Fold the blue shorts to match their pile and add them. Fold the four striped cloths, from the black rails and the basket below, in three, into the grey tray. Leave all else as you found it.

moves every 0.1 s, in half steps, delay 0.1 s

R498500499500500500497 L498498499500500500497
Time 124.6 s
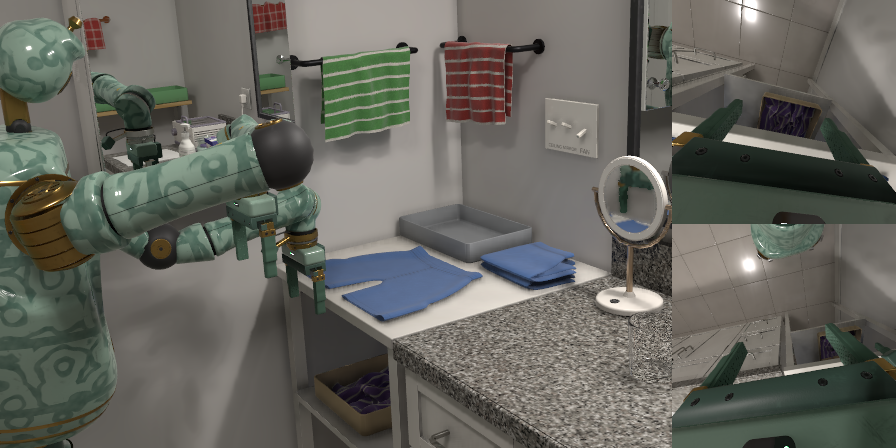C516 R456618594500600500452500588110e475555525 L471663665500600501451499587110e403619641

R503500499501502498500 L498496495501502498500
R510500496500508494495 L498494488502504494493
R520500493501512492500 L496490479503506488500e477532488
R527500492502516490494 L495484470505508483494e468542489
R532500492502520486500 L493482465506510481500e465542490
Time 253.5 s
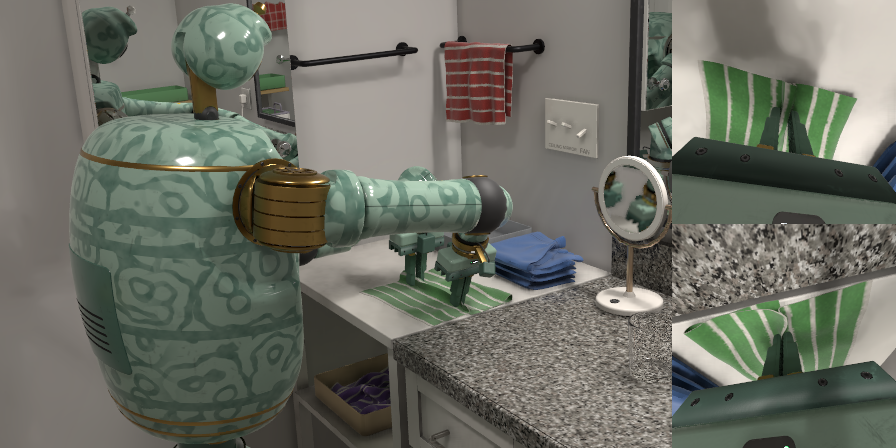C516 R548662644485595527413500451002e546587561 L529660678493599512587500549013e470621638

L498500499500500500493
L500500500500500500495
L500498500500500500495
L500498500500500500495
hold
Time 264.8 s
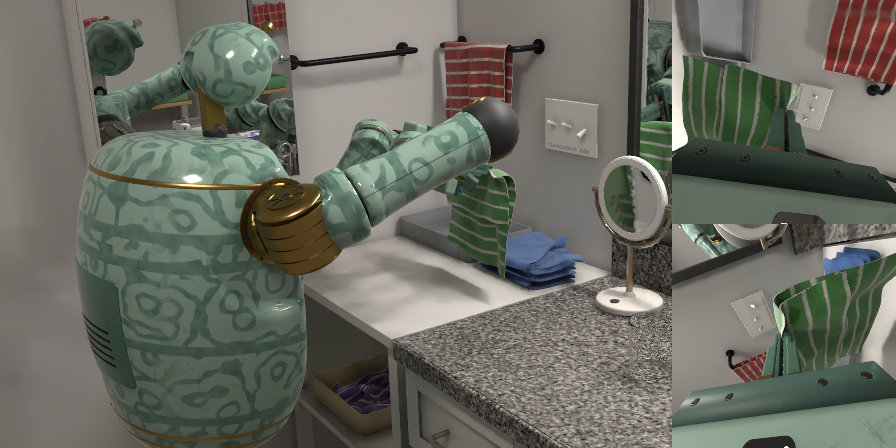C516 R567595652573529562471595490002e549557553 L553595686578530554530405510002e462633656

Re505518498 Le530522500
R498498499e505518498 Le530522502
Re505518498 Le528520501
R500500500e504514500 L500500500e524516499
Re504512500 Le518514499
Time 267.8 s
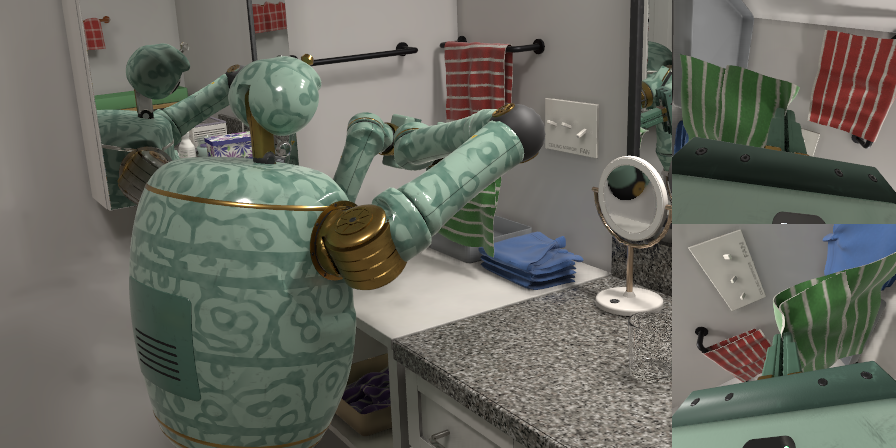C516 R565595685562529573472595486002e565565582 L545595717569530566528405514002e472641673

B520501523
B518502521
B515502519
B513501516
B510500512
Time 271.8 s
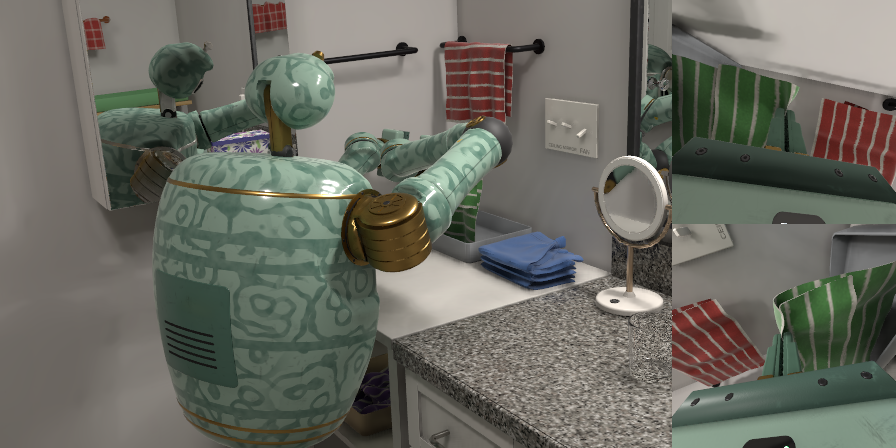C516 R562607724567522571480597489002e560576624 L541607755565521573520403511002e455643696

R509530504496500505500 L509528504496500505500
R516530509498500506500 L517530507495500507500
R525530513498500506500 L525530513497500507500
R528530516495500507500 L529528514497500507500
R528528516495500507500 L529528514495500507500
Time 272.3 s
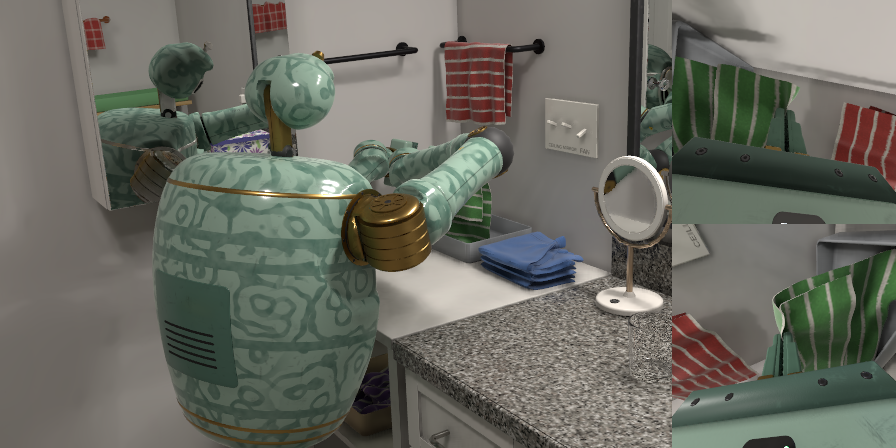C516 R567616726566528570475596486002e561581625 L546615758563527573525404514002e456643695

R531528515497500507500e498512504 L531526515495500507500
R534526516497500507500 L534526516498500506500
R534526518497498507500 L536526517498500506500
R533528520497498507500 L536526517495500507500
R535526519495500507500 L535524519497502507500
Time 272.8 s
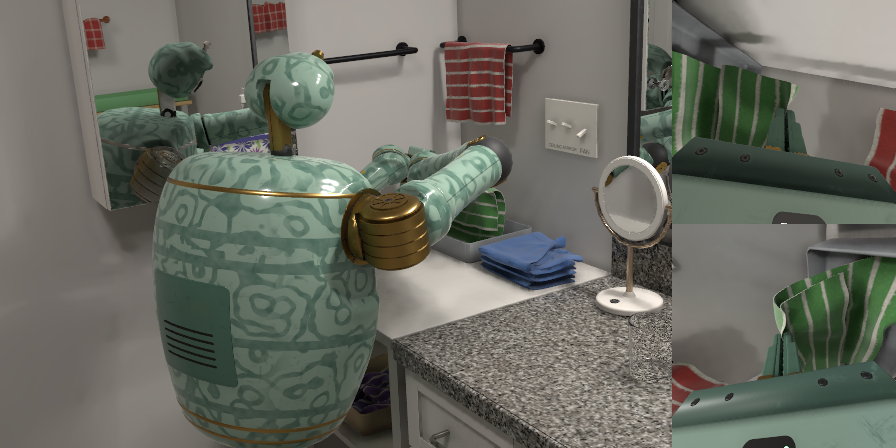C516 R576624731563535569468593482002e561585626 L555623763561534572531407518002e462637695

R532524518495500507500 L534524516497502507500
R530526517497500507500 L531524515495500507500
R527528513498500506500 L527524513495500507500
R520528510498500506500 L524526510497500507500
R514528508497500507500 L517528507497500507500
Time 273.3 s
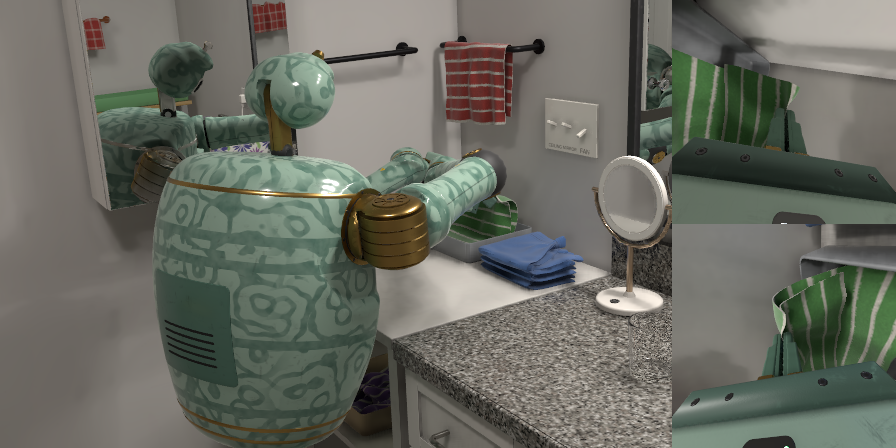C516 R585632736561541568463590479002e558592629 L564631768559541570538410521002e470628696

R507532503494500510500 L508532501494500508500
R498536499493500512500 L499534497493500512500
R486538492491500516500 L488536493491502516500
R479540487489500521500 L481536488490502520500
R474534485486498522500e503498499 L476534486488500523500
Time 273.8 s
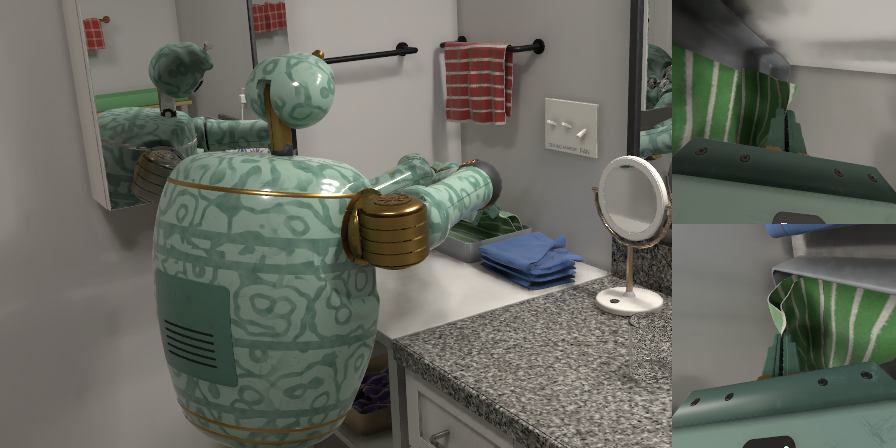C516 R585642736556552564452584473002e557597630 L564640768553552567548416527002e473624694

R468534482486498522500 L473532482488500523500
R467530480487500521500 L468530482486500522500
R467530480489500521500 L464530483486500522500
R467528480489500521500 L466528482490500520500
R467528480489500517500 L468526482490498518500
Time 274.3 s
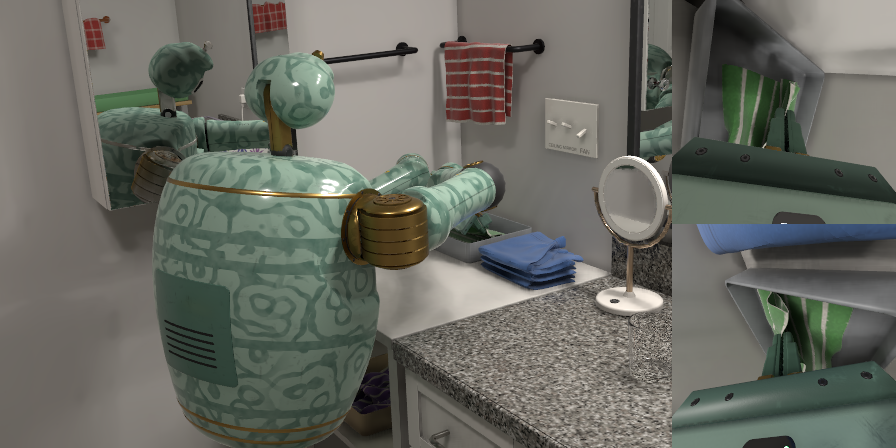C516 R576651731543570558436568464002e558597629 L556649763541569559564432535002e473626694

R468526482492500514500 L470524483492498514500
R472524484493500512500 L472522484494500510500
R478518486494500508500 L477518488496500509500
R482512490497500507500 L484512491497500507500
R492504494 L492504494
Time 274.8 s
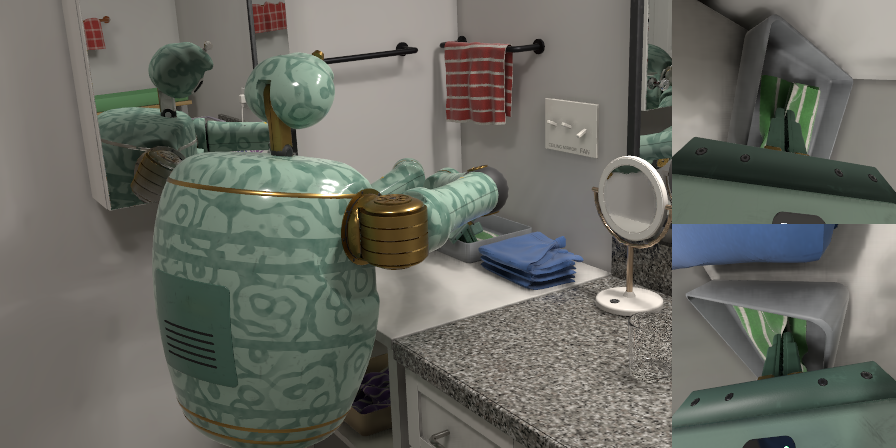C516 R569658727534578553429558460002e559599628 L549655760532576556571441539002e471631693

R497500497
hold
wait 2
R499500497 L499502497
R497500497 L497506497
R494502498 L496506498
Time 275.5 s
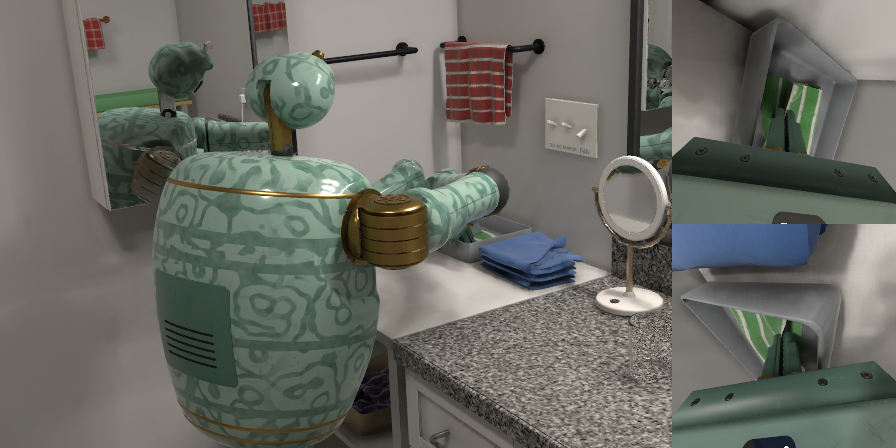C516 R568658727533578552429557460002e560599628 L549656759532577555571442540002e470631692

R496500498500500500510 L498506499500500500506
R500498500500500500506 L500502500
R504496500500500500507 L502498501499500502508
R504498502 L506496502
R504498502 L504498502
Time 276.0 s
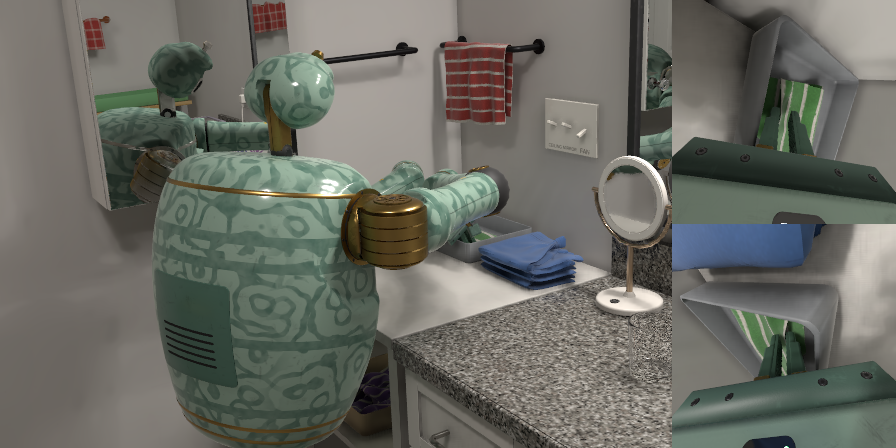C516 R568658727534578553429558460013e560599628 L548657759532577555571442540014e471631692

R502494501 L500496500
R496492498 L498492499
R493486495 L495486496
R492482494 L492482494
R492480494 L489482495
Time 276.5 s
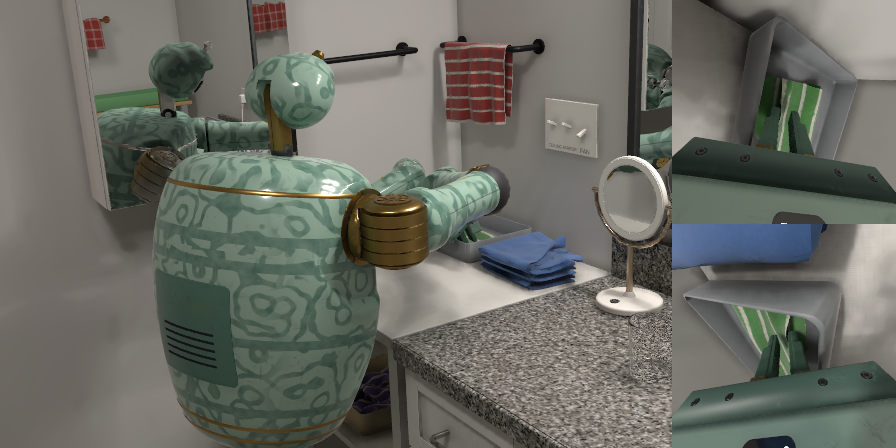C516 R568657727533578552429557460013e560599628 L549655759531578555572443540015e471631693

R491482496 L491484496
R492484494 L492484494
R492484494 L492482494
R493486495e500484500 L493484495
R494488498501500498503 L494488498501500498503
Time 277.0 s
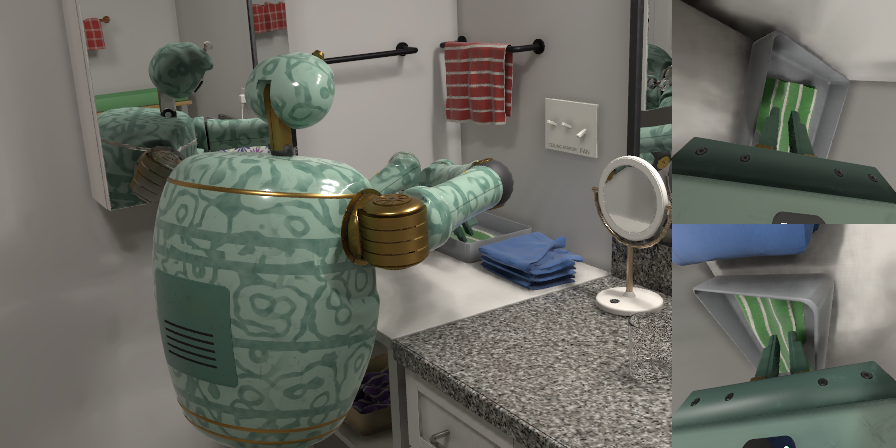C516 R566652725533578553428557460013e561596627 L546651758531578555572443540015e470632692

R494482498502500494500 L496484498503500493500
R495474496506500490504 L496478498506498490505
R494462493509500484500 L496466498511498485500
R493456491513500479506 L496456498513500479506
R495448491514498476500 L496452498514500476500
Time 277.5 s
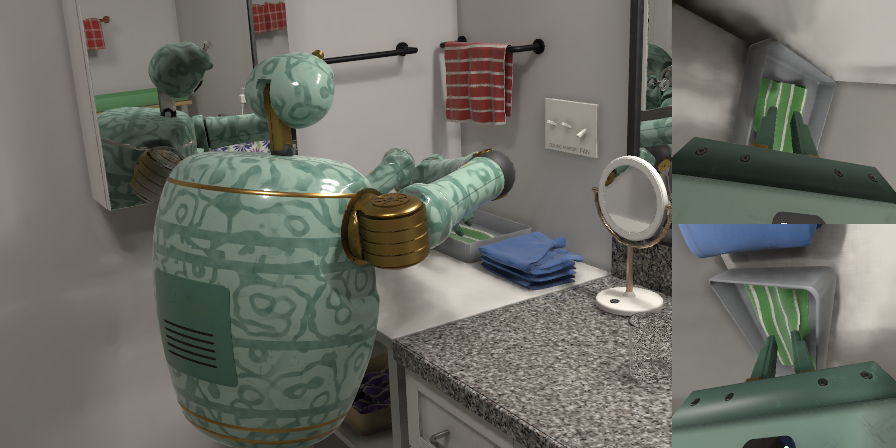C516 R565646725539573556433564463021e562591626 L545645757537572559567436537021e467635692

R496446494515498474504 L497450501516498472504
R500448496516500472500 L499450502516498472500
R503450497516500472503e497474497 L499450502516500472503
R505452498516500472500e496478498 L501452503516500472500
R505452498516500472503e496482498 L503454503516500472503
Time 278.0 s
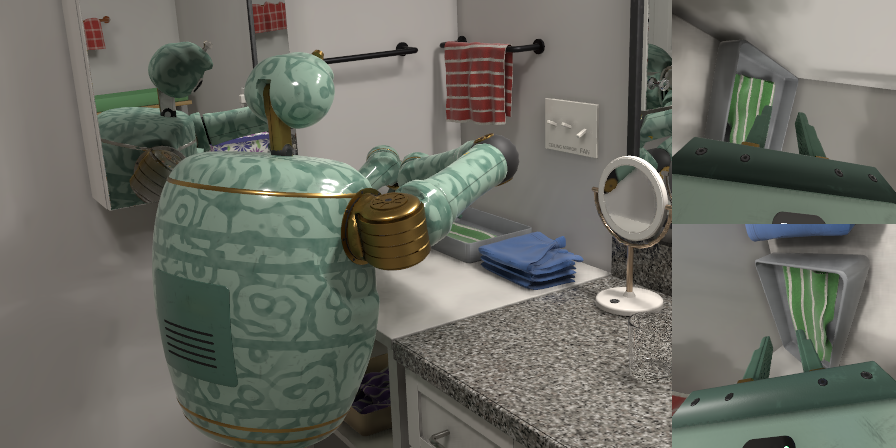C516 R564632723554552566452584473034e563583624 L545632758552552568548416527034e460642693

R506454496516500472500 L505454504516500472500
R505452498516500472503 L503452503516500472503
R507456499516502472500 L502456505516500472500
R507458499515502474503 L504458506516500472503
R509462499515500474500 L504462506515500474500
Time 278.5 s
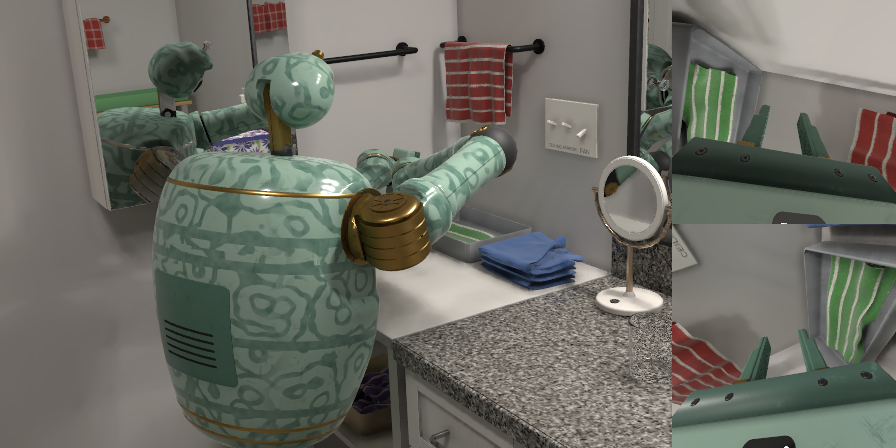C516 R566619723565526572477596487040e562580624 L546620759562526574524404513040e455645694

R509466499514500476500 L504464506514500476500
R509474499512500481500e497498503 L505472504510500480500
R506482500508500486500 L503480503508500486500
R503488499
hold
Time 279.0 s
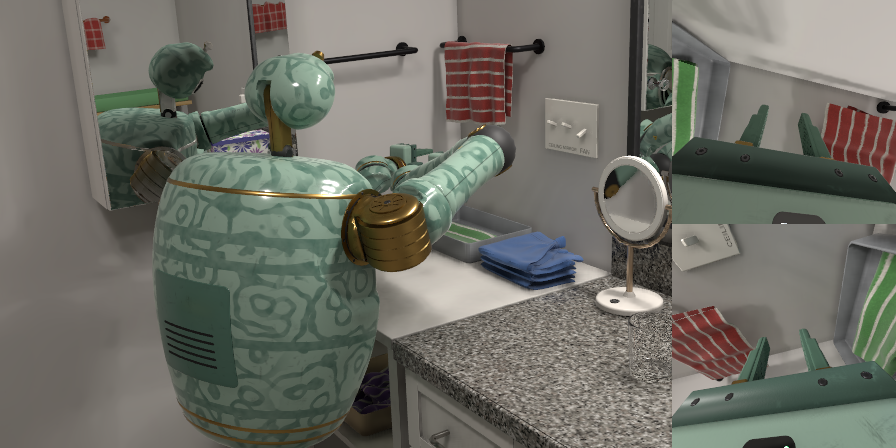C516 R568612723568504573496600498043e562580624 L547612761566504575504400502043e454646693

L498498499501500498500
hold
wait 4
L500498500
hold
hold
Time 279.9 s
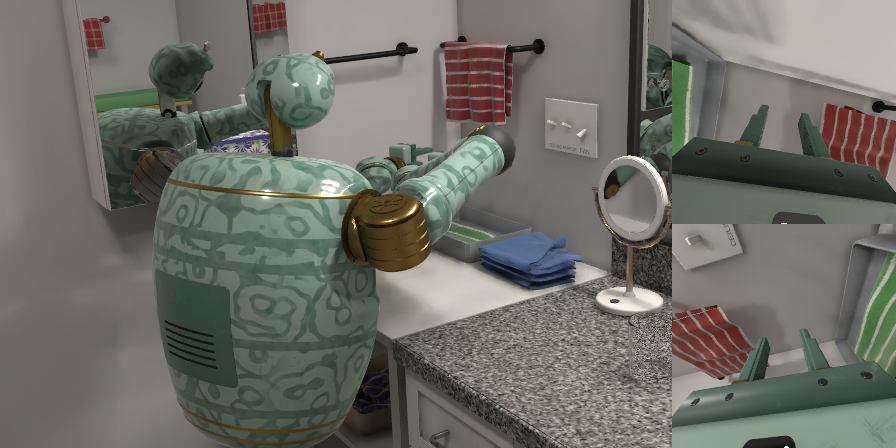C516 R569611723568504573497600498043e562579624 L547611761566503575503400502043e454646693

L498498499
hold
L499496502500498500500
L498490506502496496500
L497482512502492490500
L498472521504488484500
L498460525507486479500
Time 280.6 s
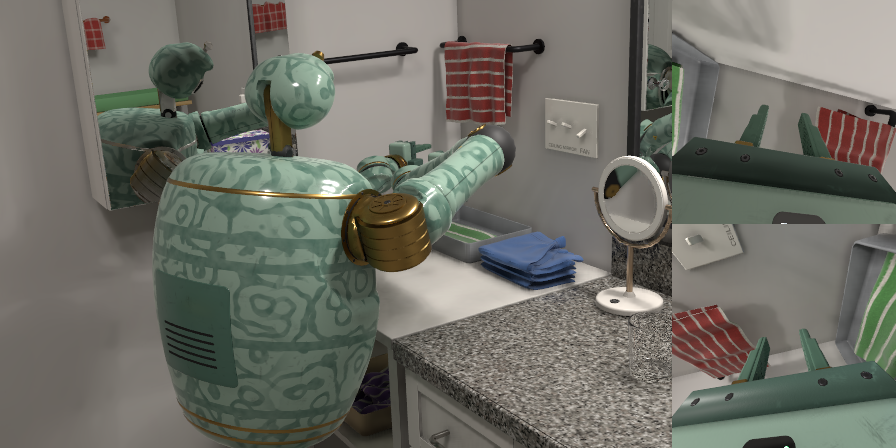C516 R568611723568504573497600498043e562579624 L547608763562499578498400500043e456646693

L498454525510486476500
L502452522513486473500
L509454515513490473500
L517456505514494478500
L526462496514498482500
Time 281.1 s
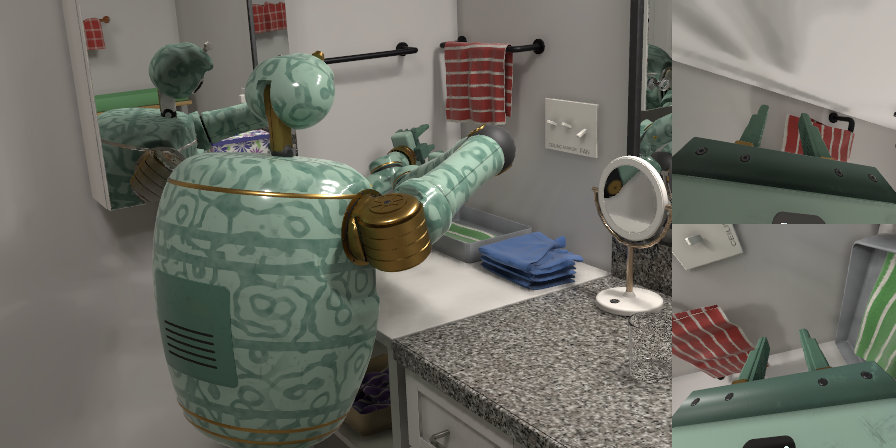C516 R569611723568504573497600498043e562579624 L549596769551478583476404489043e465642689

L533470488512502486500e535480478
L536476482511506489500e533482477
L537484479509508493500e527484481
L532492481508508497500e521488487
L523496486e515492491
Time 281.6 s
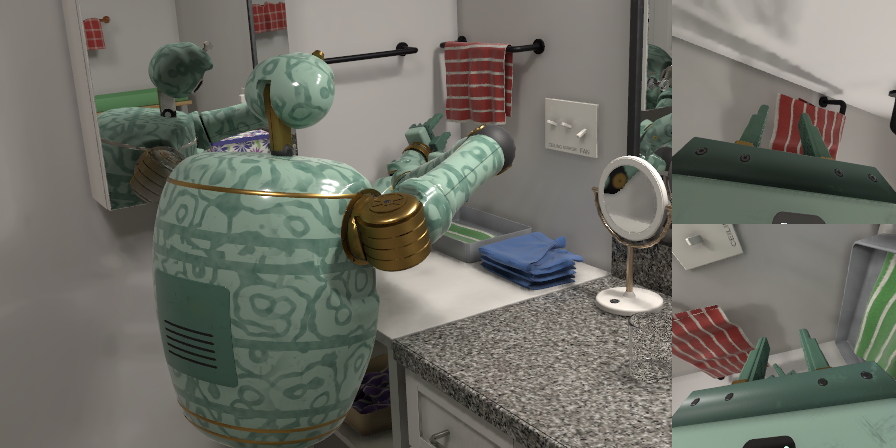C516 R569611723568504573497600498043e562579624 L558590766551464578465408481043e474637684

L513498490502502501500e507496494
Le503498497
hold
hold
R501498498501500498500
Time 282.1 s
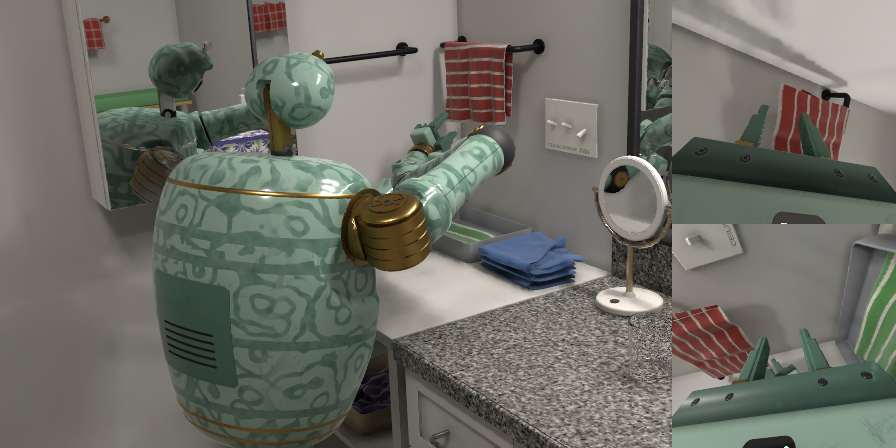C516 R568611723568504573497600498043e562579624 L561590764553463577465409480043e476636682

R502496496505500493500
R503492493507500488500
R506486490510500482500
R511480489514500478500
R514474488515500474500
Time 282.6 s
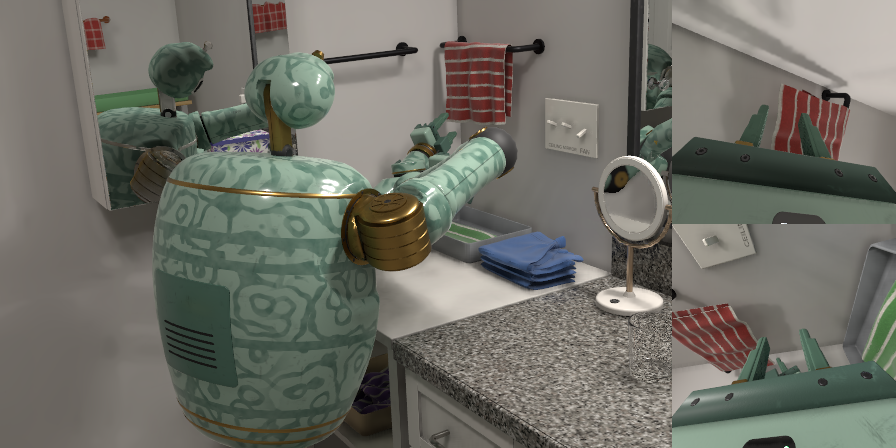C516 R570609721567492573508600504043e562581624 L561590764553463577465408480043e476636682

R515468491517500470500e503506499
R515464495518500468500e498508504
R513462499517500470500e501514503
R514462502516500472500e507522499
R516458504518500473500
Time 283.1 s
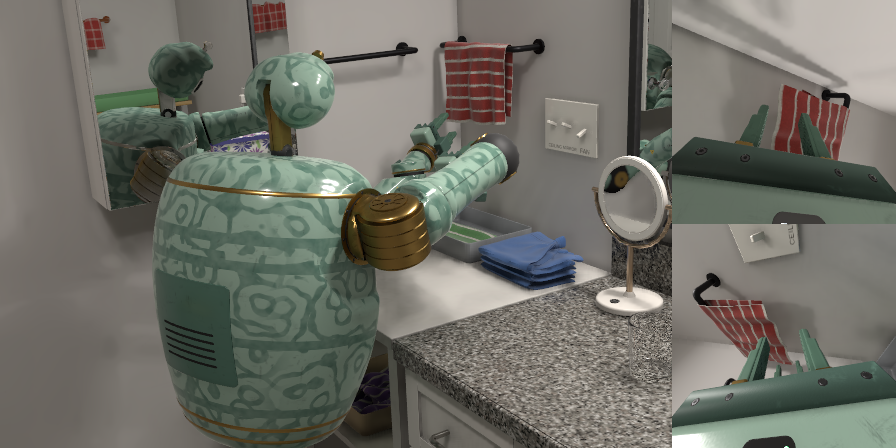C516 R574600720561463570535592519043e563583624 L561590764553463577465408480043e476636682

R520456508515500474500
R524456514514500478500e498514504
R522462516511500485500e501520503
R517472511507500488500e500514500 L501498498
R509484504503500493500e500506500
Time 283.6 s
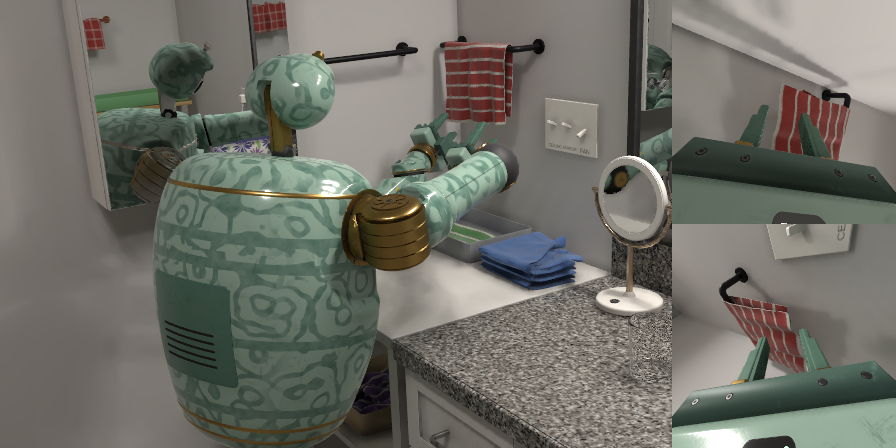C516 R580589724551443564552580529043e563588625 L561590764553463577465408480043e476636682

Re503504499
R500498500
hold
hold
R500496500 L501496503
